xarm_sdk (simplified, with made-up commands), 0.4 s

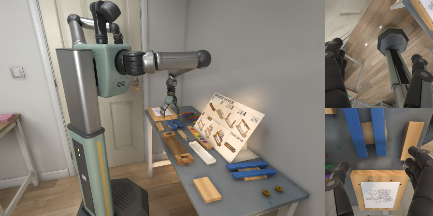R 426 -217 94, 0 1 -100, -85 53 0, 112, tips 0 -70 145, 23 62 147, 0 60 147, -23 62 147. L 398 278 394, 0 0 -100, 0 -100 0, 126, tips 0 76 145, 23 -74 147, 0 -74 147, -23 -74 147. Base. Camera -527 -842 575, 75 55 -36, 60 -80 1
right.set_servo_cartesian([426.1, -217.2, 94.3, 179.8, 0.5, -121.7])
right.set_gripper_position(752)
right.move_thumb(0.0, -69.7, 145.4)
right.move_index(23.0, 61.8, 146.8)
right.move_middle(0.0, 59.5, 146.9)
right.move_ring(-23.0, 62.3, 146.7)
left.set_servo_cartesian([397.8, 278.2, 393.7, 179.9, 0.2, 0.0])
left.set_gripper_position(850)
left.move_thumb(0.0, 75.7, 144.9)
left.move_index(23.0, -74.1, 146.5)
left.move_middle(0.0, -74.1, 146.5)
left.move_ring(-23.0, -74.1, 146.5)
base.move(0.0, 0.0, 0.0)

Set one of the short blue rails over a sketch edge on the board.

right.set_servo_cartesian([384.4, -279.5, 82.9, 180.1, 0.2, -120.0])
right.set_gripper_position(556)
right.move_thumb(0.0, -56.0, 145.6)
right.move_index(23.0, 44.5, 146.8)
right.move_middle(0.0, 42.3, 146.9)
right.move_ring(-23.0, 44.6, 146.7)
left.set_servo_cartesian([397.5, 277.2, 394.2, 180.0, 0.1, 0.0])
base.move(-0.1, 0.1, 0.0)
